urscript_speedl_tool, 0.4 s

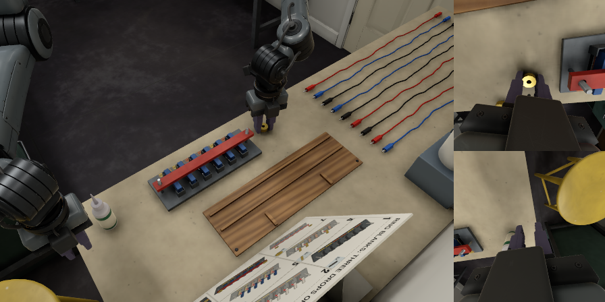R -281 607 237, 0 100 0, -80 0 -59, 22. L 100 692 611, 1 100 0, -95 1 -32, 25. Base. Camera 710, 0 80 60, 100 0 0

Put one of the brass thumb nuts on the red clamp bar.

speedl(in_tool([0.000, 0.000, 0.000, 0.00, 0.00, 0.00]), a=5) # right
rq_move(196) # right
speedl(in_tool([0.000, 0.000, -0.010, 0.00, 0.00, 0.00]), a=5) # left
rq_move(255) # left
set_base([0.000, 0.000, 0.000])
